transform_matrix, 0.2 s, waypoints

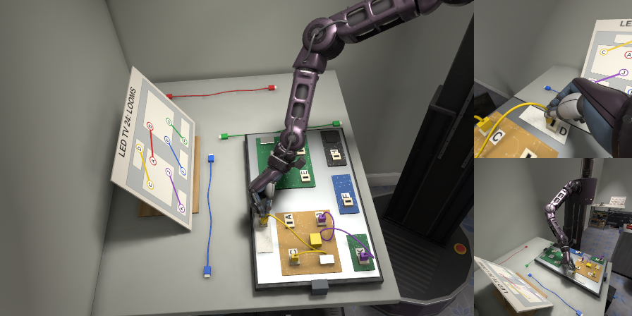R 539 -368 109, 49 42 -76, 69 -72 5, 0, tips 13 34 106, 15 46 106, 4 42 102, -9 36 47, -18 35 43. Base. Camera 1019 -71 1040, -50 -38 -78, -55 83 -6
matrix: 0.528 0.694 0.489 0.539 0.556 -0.718 0.419 -0.368 0.642 0.051 -0.765 0.109; gripper: 0.000; thumb: 0.013 0.034 0.106; index: 0.015 0.046 0.106; middle: 0.004 0.042 0.102; ring: -0.009 0.036 0.047; little: -0.018 0.035 0.043
base: 0.000 0.000 0.000

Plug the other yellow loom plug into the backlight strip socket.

matrix: 0.539 0.667 0.514 0.540 0.535 -0.742 0.403 -0.367 0.651 0.057 -0.757 0.110; thumb: 0.014 0.048 0.102; index: 0.016 0.031 0.101; little: -0.018 0.034 0.043
base: 0.000 0.000 -0.001
